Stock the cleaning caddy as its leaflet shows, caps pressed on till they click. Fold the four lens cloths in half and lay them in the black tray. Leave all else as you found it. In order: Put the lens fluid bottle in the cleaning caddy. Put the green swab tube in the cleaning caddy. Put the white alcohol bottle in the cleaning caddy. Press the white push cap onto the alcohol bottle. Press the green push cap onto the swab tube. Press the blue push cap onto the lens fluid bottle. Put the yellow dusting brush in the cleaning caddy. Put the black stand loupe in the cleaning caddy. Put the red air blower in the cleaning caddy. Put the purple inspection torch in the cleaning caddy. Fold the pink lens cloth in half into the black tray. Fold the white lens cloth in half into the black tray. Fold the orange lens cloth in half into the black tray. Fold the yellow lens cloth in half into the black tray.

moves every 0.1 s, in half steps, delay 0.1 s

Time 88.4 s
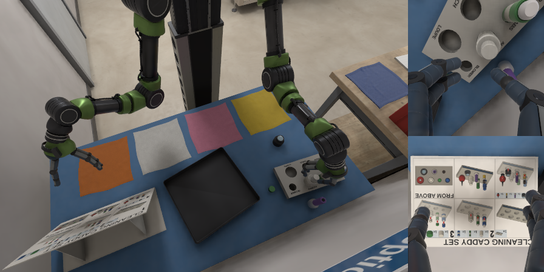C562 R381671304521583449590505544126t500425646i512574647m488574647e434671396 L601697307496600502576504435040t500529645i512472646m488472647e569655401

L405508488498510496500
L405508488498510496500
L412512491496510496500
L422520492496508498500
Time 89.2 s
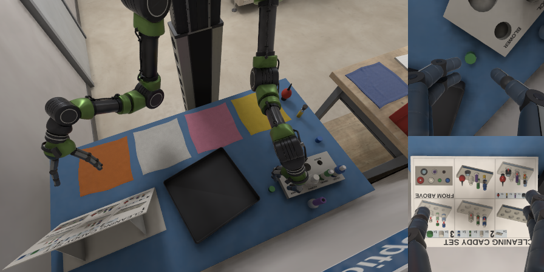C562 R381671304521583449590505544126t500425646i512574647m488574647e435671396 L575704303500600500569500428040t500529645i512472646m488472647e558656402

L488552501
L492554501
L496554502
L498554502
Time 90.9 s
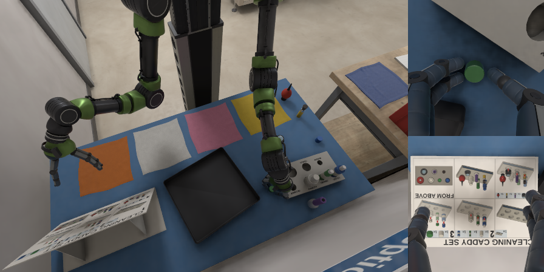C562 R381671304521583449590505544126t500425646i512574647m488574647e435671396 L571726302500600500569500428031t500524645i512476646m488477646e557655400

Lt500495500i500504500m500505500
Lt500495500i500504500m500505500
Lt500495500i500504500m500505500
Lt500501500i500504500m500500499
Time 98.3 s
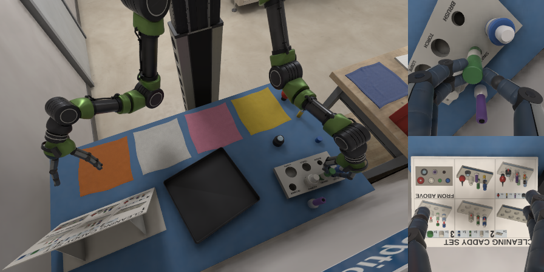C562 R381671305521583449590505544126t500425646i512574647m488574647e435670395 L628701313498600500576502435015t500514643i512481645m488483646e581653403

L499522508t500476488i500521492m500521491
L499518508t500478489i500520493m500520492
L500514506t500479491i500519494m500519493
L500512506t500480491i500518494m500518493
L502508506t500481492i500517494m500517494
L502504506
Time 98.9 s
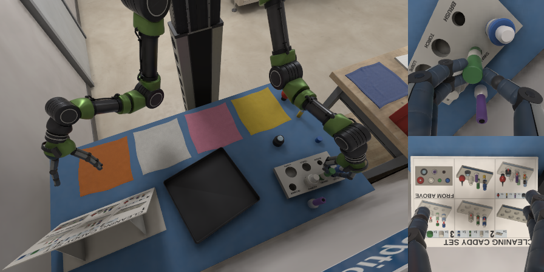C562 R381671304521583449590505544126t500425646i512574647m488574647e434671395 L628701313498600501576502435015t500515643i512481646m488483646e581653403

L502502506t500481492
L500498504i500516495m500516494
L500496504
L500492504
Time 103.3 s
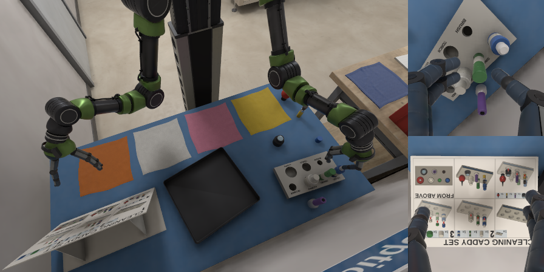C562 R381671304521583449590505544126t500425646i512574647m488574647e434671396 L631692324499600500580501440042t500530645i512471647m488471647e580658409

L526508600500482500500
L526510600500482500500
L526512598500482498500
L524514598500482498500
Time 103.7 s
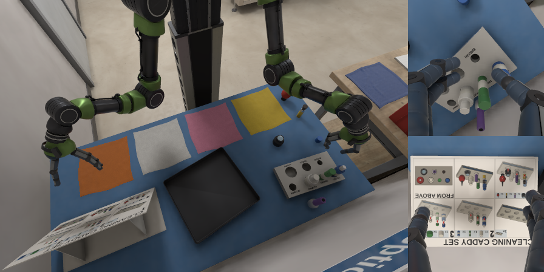C562 R381671304521583449590505544126t500425646i512574647m488574647e434670395 L635693341499600500586501449042t500530645i512471647m488471647e578664421

L524518594500482498500
L521526584500482498500
L516532570500484500500
L514540555
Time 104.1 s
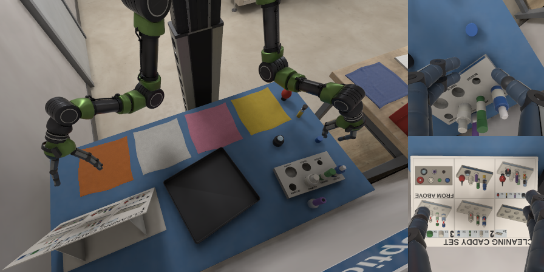C562 R381671304521583449590505544126t500425646i512574647m488574647e434670395 L639697355500600499591500459042t500530645i512471647m488471647e576669430

L511544541
L508550531
L504552522
L503554518
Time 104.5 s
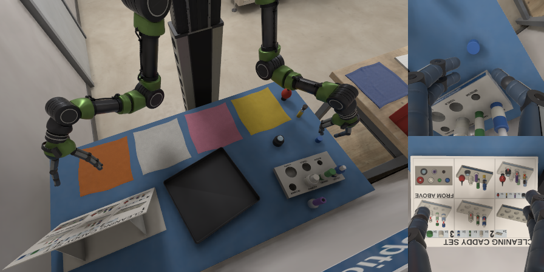C562 R381671304521583449590505544126t500425646i512574647m488574647e434670395 L640704361500600499592500460042t500530645i512471647m488471647e574670434

L501556512
L501556510
L501556508
L501554508500500498500
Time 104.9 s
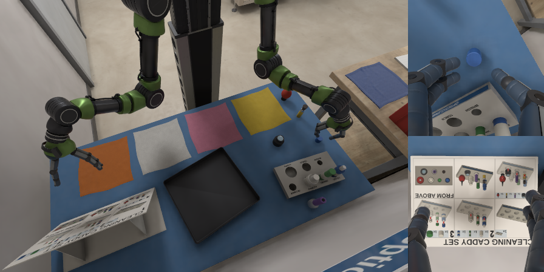C562 R381671304521583449590505544126t500425646i512574647m488574647e434670395 L641715363500600500592500460042t500530645i512471647m488471647e572671438

L502552506
L500542506
L500530504
L500516504
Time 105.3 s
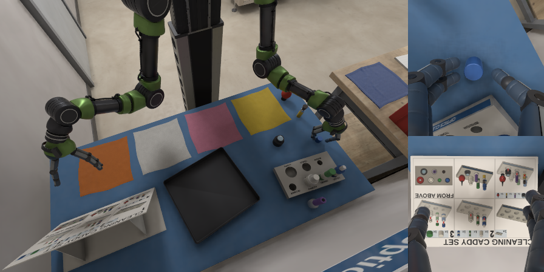C562 R381671304521583449590505544126t500425646i512574647m488574647e434670395 L641723364500600500592500460042t500530645i512471647m488471647e571672439

hold
hold
L500500502
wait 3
Lt500496500i500504500m500505500
Lt500495500i500505500
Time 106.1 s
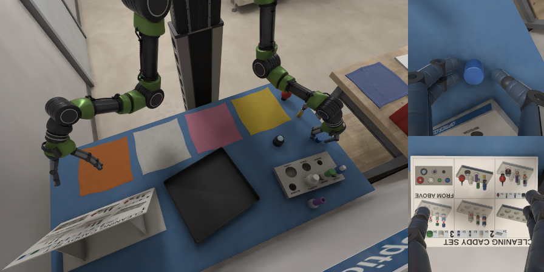C562 R381671304521583449590505544126t500425646i512574647m488574647e434670395 L641724364500600500592500460041t500530645i512471647m488472647e571672439

Li500505500m500505500
Lt500495500i500505500m500505500
Lt500495500i500505500m500505500
Lt500495500i500505500m500505500
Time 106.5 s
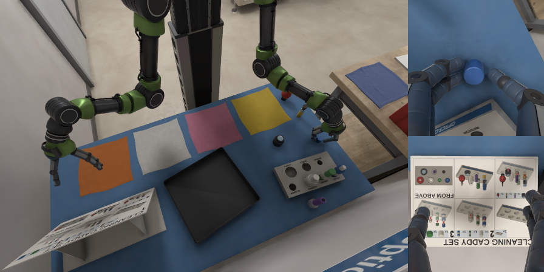C562 R381671304521583449590505544126t500425646i512574647m488574647e434670395 L641724364500600500592500460028t500523645i512477647m488478647e571672439

Lt500495500i500505500m500505500
Lt500495500i500505500m500506500
Lt500495500i500505500m500506500
Lt500501500i500505500m500500499
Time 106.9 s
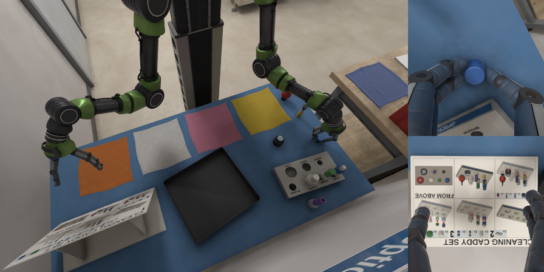C562 R381671304521583449590505544126t500425646i512574647m488574647e434670395 L641724364500600500592500460020t500519646i512482647m488482647e571672439

Lt500496498i500503498m500504498
Lt500492496i500505497m500507497
Lt500489496i500506497
Lt500492498i500505499
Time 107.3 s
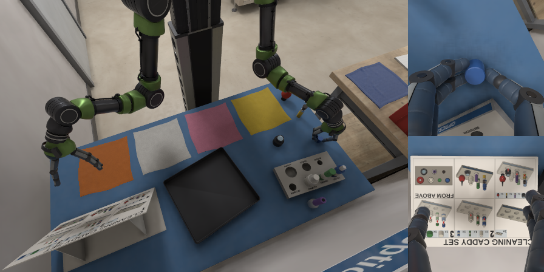C562 R381671304521583449590505544126t500425646i512574647m488574647e434670395 L641724364500600500592500460018t500518645i512483646m488483646e571672439

Lt500493498
hold
Li500506498
hold
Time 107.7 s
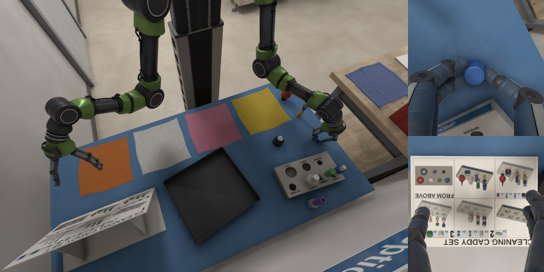C562 R381671304521583449590505544126t500425646i512574647m488574647e434670395 L641724364500600500592500460018t500518645i512483647m488483646e571672439

hold
L500492502
L500484502
L502470502
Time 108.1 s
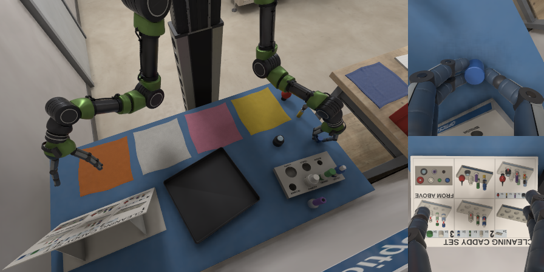C562 R381671304521583449590505544126t500425646i512574647m488574647e434670395 L641723364500600500592500460018t500518645i512483647m488483646e571672439

L502456500
L502440500
L500426500
L500414498
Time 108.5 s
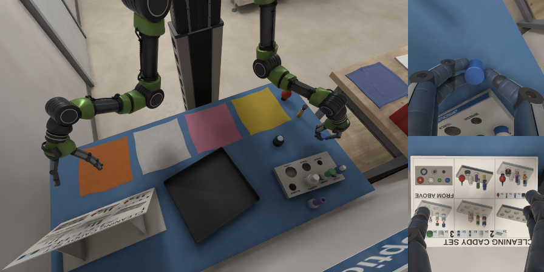C562 R381671304521583449590505544126t500425646i512574647m488574647e434670395 L641714363501600500592499460018t500518645i512483647m488483646e572671438

L502406498
L503404492
L503406482
L503416462500502502500
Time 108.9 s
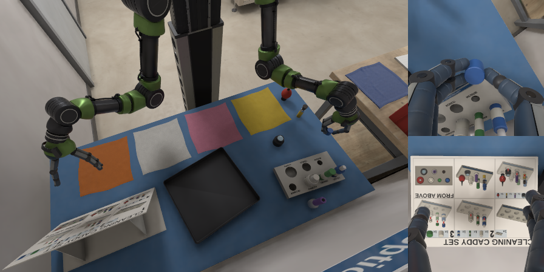C562 R381671304521583449590505544126t500425646i512574647m488574647e434670395 L641698362501600500592499460018t500518645i512483647m488483646e575670434

L503430444500504502500
L504452426502506502500
L503472414502508500500
L504486408500508500500
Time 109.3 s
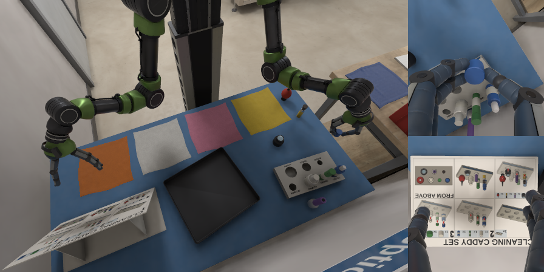C562 R381671304521583449590505544126t500425646i512574647m488574647e434670395 L642689350500600500591500458018t500518645i512483647m488483646e580665423

L504494406500508500500
L504498406500508500500
L502500406500508500500t500492498i500507498m500507498
L502500408498508500500t500491497i500508497m500508498
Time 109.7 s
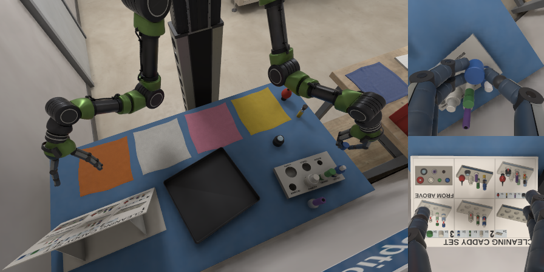C562 R381671304521583449590505544126t500425646i512574647m488574647e434670395 L642688335500600501589501454018t500518645i512483647m488483646e583660415

L503500414498508500500t500490497m500509498
L502508430m500509497
L502516448498504500500
L500524472
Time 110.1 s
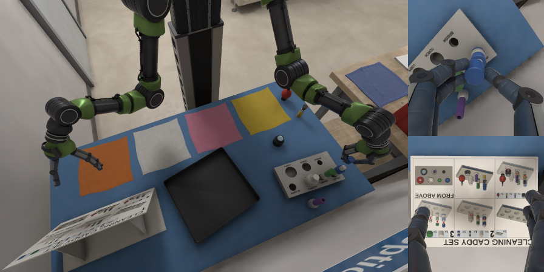C562 R381671304521583449590505544126t500425646i512574647m488574647e434671395 L643689321500600501587501450017t500518645i512483646m488483647e586652404

L501522488
L500516500
hold
L502500504500500500500
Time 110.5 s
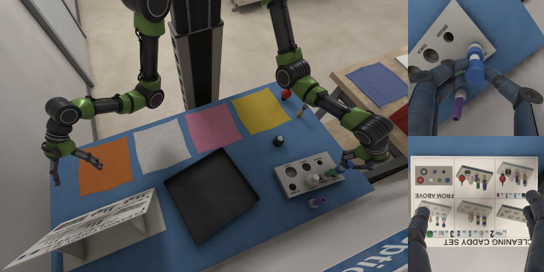C562 R381671304521583449590505544126t500425646i512574647m488574647e434671396 L643693318500600500586501450017t500518645i512483646m488483647e587650402

hold
L502498502
hold
L500500502
L500504504
L498508504
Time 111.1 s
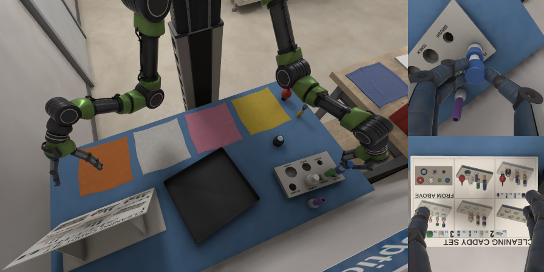C562 R381671304521583449590505544126t500425646i512574647m488574647e434671396 L643693318500600501586501450017t500518645i512483646m488483647e587650402

L500512504
L500512502
L500512502
L500512502
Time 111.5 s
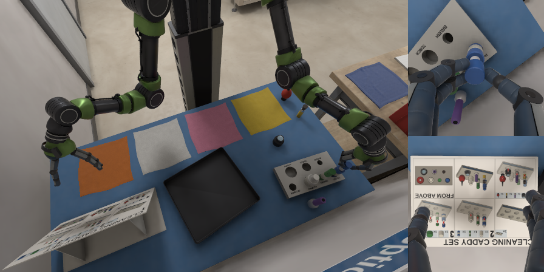C562 R381671304521583449590505544126t500425646i512574647m488574647e434671396 L642695318500600501586501450017t500518645i512483646m488483647e586650402

L500512502
L500514504
L500514504
L500514504
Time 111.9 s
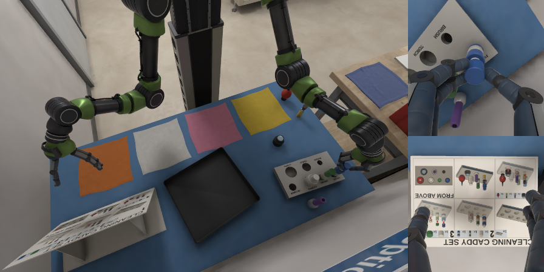C562 R381671304521583449590505544126t500425646i512574647m488574647e434671396 L642698318500600501586501450017t500518645i512483646m488483647e586651403

L502512502
L500512502
L500512502
L500512502
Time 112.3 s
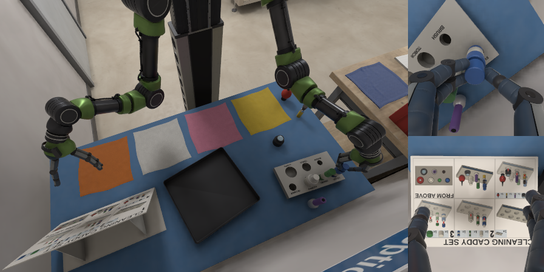C562 R381671304521583449590505544126t500425646i512574647m488574647e434671396 L642700318500600501586501450017t500518645i512483646m488483647e586651403

L500512502
L500510502
hold
hold
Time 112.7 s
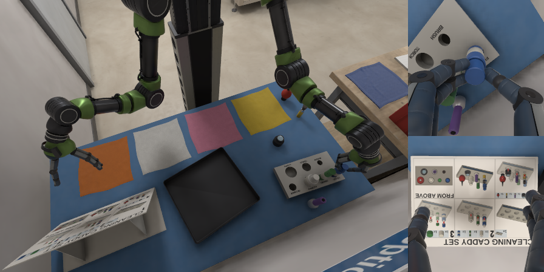C562 R381671305521583449590505544126t500425646i512574647m488574647e434670396 L642701318500600500586500450017t500518645i512483646m488484646e586651403

hold
L502510504t500483492i500513495m500514495
L500512504t500474486i500521491m500521491
L500514506t500472485i500522490m500523490
L500516506
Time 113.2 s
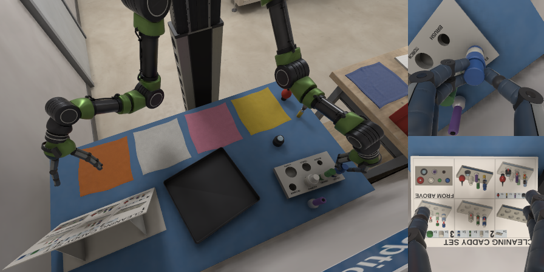C562 R381671304521583449590505544126t500425646i512574647m488574647e434670395 L642701318500600500586500450015t500516644i512483646m488483646e586651403

L500516506t500474487i500523490m500524490
L500518506
L500520506
L500522506
L500524506
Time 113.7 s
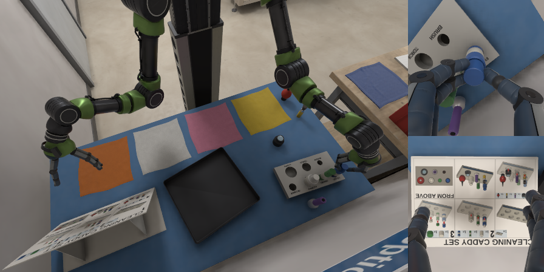C562 R381671305521583449590505544126t500425646i512574647m488574647e435670395 L642702318500600500586500450015t500516644i512483646m488484646e586651403

L500526506
L500528506
hold
L500528506
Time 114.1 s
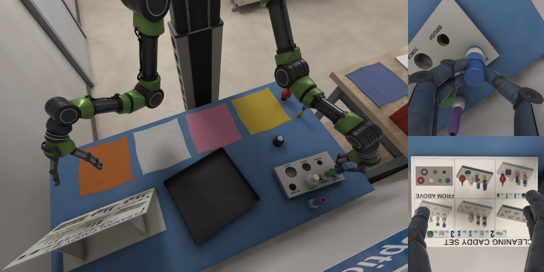C562 R381671305521583449590505544126t500425646i512574647m488574647e435670395 L643702318500600500586500450015t500516644i512484646m488484646e586651402

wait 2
L500524506t500476488i500520492m500521491
L500522506t500477489i500519493m500520492
L500518506t500479490i500518493m500519492
L500514506t500479491i500517494m500518493
L500510506t500480491
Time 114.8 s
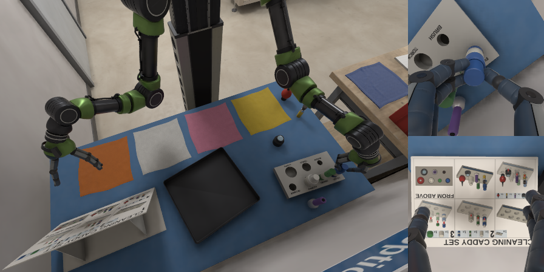C562 R381671305521583449590505544126t500425646i512574647m488574647e435671395 L643702318500600500586500450016t500516644i512483646m488483646e586651402

L500506506
L500502506t500481492i500516494m500517494
L500500504
L500496504
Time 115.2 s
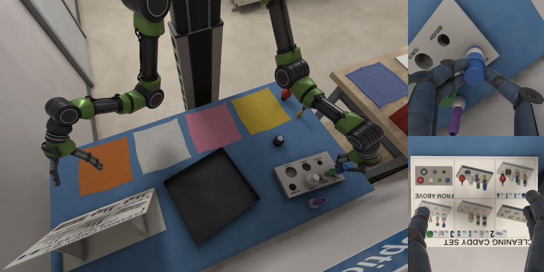C562 R381671304521583449590505544126t500425646i512574647m488574647e434671395 L643702318500600501586501450016t500516644i512483646m488483646e586651403

L500494504
L500490504
L502488502
hold
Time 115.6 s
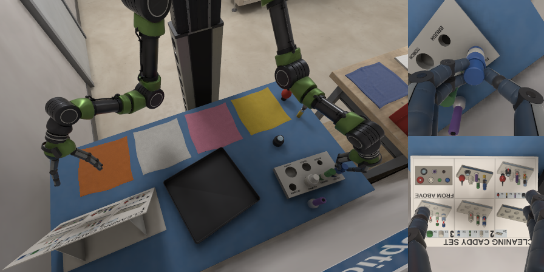C562 R381671304521583449590505544126t500425646i512574647m488574647e434671395 L642701318499600501586501450016t500517644i512483646m488483646e586651403

L502492502
hold
hold
hold
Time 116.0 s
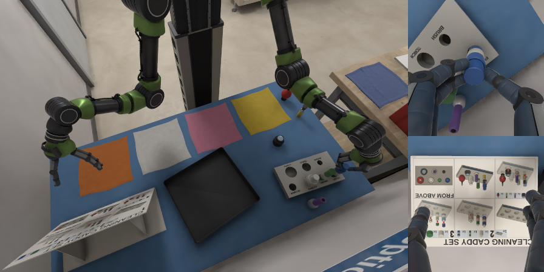C562 R381671304521583449590505544126t500425646i512574647m488574647e434671395 L643700318499600501586501450016t500517644i512483646m488483646e586651403

L500502502
L500506502
L500508502
L500508502
hold
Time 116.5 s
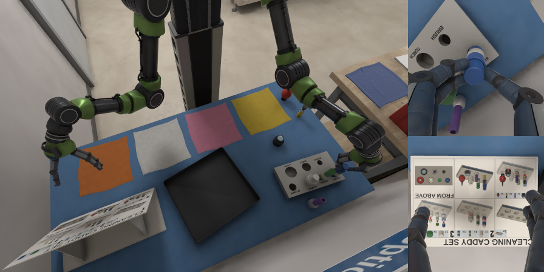C562 R381671304521583449590505544126t500425646i512574647m488574647e434671396 L643701318499600501586501450016t500517644i512483646m488483646e586651403

hold
L500500502
hold
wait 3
L500502504
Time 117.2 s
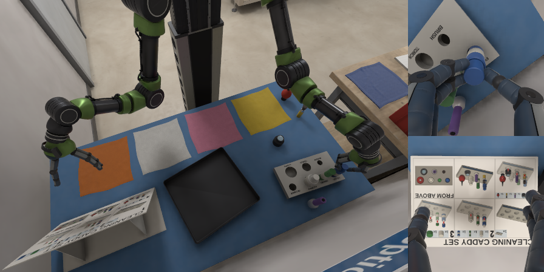C562 R381671304521583449590505544126t500425646i512574647m488574647e434671396 L642701318500600501586501450016t500517644i512483646m488483646e586651403

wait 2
Lt500490496i500508497m500509497
Lt500501500i500501500m500501500
Lt500501500i500499500m500499500
Lt500502500i500497500m500497500
Lt500503500i500496500m500496500
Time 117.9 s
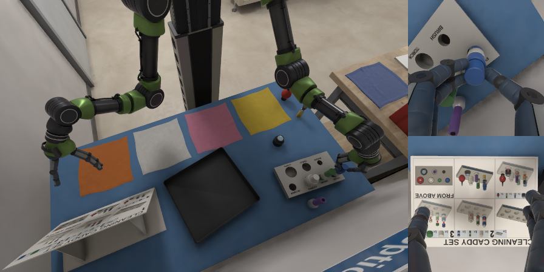C562 R381671304521583449590505544126t500425646i512574647m488574647e434671395 L642701318500600501586501450020t500519644i512482646m488482646e586651403

Lt500508500i500491500m500491500
Lt500509501m500491500
Lm500494500
hold
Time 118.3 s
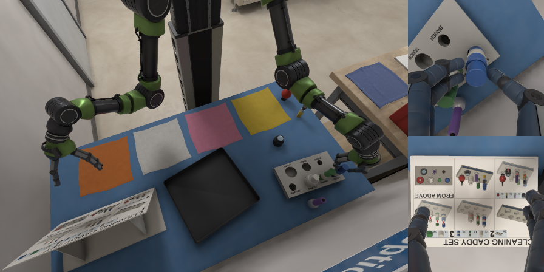C562 R381671304521583449590505544126t500425646i512574647m488574647e434671395 L642702318500600501586501450036t500527645i512474646m488474646e586651403

hold
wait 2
L500490502
L500480502
L500464500
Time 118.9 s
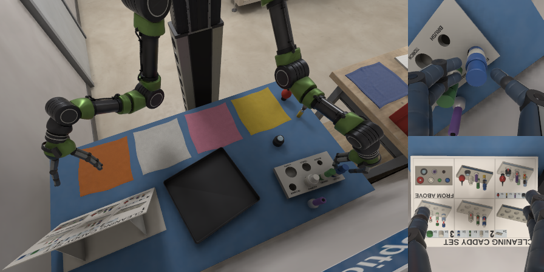C562 R381671304521583449590505544126t500425646i512574647m488574647e434671396 L642701318500600501586501450039t500529645i512473646m488472646e586651403

L502452504
L498446520500496500500
L495448542500492500500
L486466567500486500500
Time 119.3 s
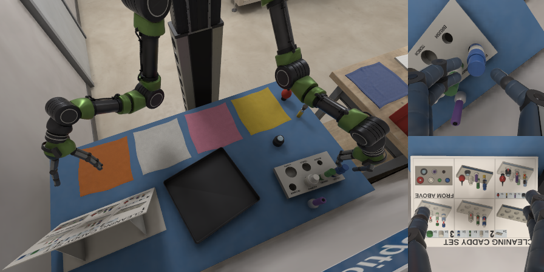C562 R381671304521583449590505544126t500425646i512574647m488574647e434671396 L642693320500600500587501451039t500529645i512473646m488472646e586652404

L483482585500482500500
L480496597500480502500
L480498599500480502500
L482500601502478500500
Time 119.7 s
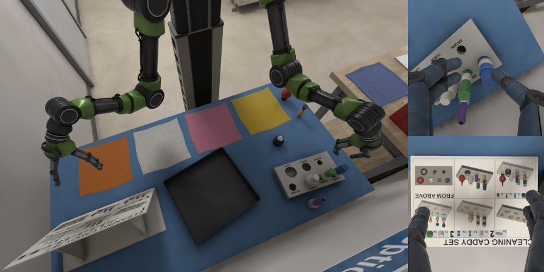C562 R381671304521583449590505544126t500425646i512574647m488574647e434671396 L639690334500600500592500460039t500529645i512473646m488472646e581660414

L482500601502478500500
L480500601502478500500
L480500601500480500500
L480500601500480500500
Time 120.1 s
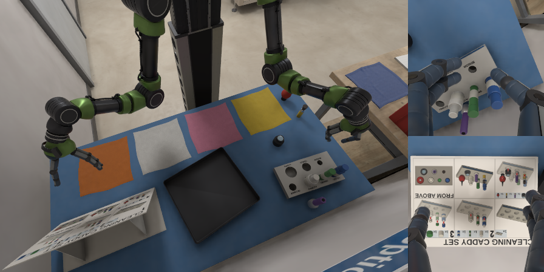C562 R381671304521583449590505544126t500425646i512574647m488574647e434670395 L636690351500600500596500472039t500529645i512473646m488472646e576667426

L482500601500478500500
L482500601502478500500
L480502601502478500500
L480502601502478500500
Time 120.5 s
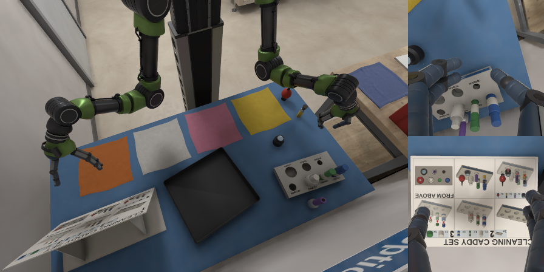C562 R381671304521583449590505544126t500425646i512574647m488574647e434670395 L632690368500600500599500484039t500529645i512473646m488472646e570671437

L480502601500478500500
L480500601500480502500
L480502601500480500500
L480510595502482500500
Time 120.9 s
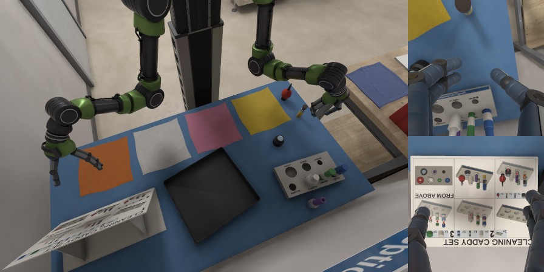C562 R381671304521583449590505544126t500425646i512574647m488574647e434670395 L629691385500600499600500497039t500529645i512473646m488472646e564674448

L481522587502484500500
L484534569
L486540549500494500500
L489538531
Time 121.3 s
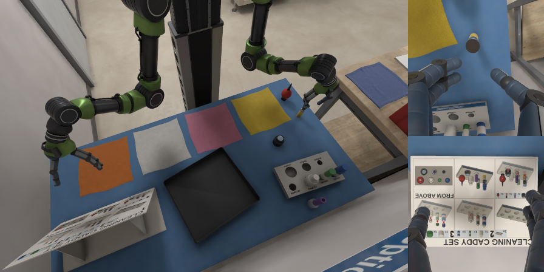C562 R381671304521583449590505544126t500425646i512574647m488574647e434670395 L626695398500600500600500505039t500529645i512473646m488472646e556675458

L494530520
L497516512
L500508506
hold
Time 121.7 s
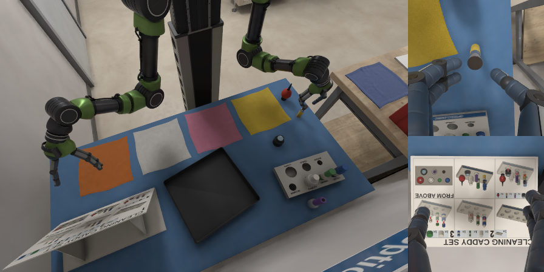C562 R381671304521583449590505544126t500425646i512574647m488574647e434670395 L624699402500600500600500506039t500529645i512473646m488472646e553675461

hold
hold
L500506502
L500516502
L500530502
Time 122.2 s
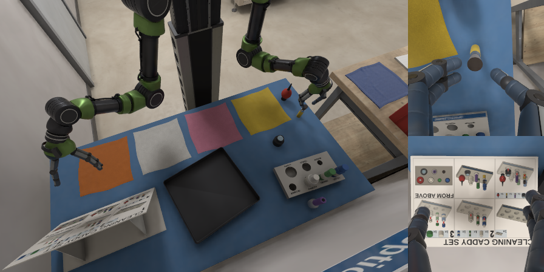C562 R381671304521583449590505544126t500425646i512574647m488574647e434670395 L624700401500600500600500506039t500529645i512473646m488472646e553675461

L502542504
L502550504
L502554504
L502554502500500500500
